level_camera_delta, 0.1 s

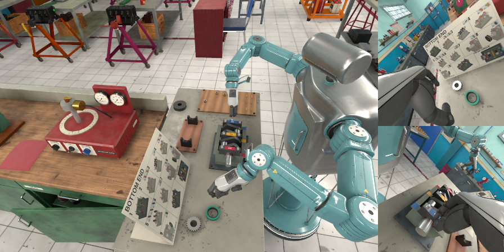R 174 776 872, -1 100 0, -14 0 -99, 0, tips 15 43 123, 24 56 125, 6 55 124. L 76 735 393, 0 100 0, 97 0 26, 31, tips 16 -15 108, 16 -79 109, 6 -44 74. Base. Camera 938, -5 70 71, 100 7 0

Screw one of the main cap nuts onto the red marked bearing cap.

R504512556500486499525t500484501i501511501m501513501 L499501500500500500499t500500500i500500500 B500500500
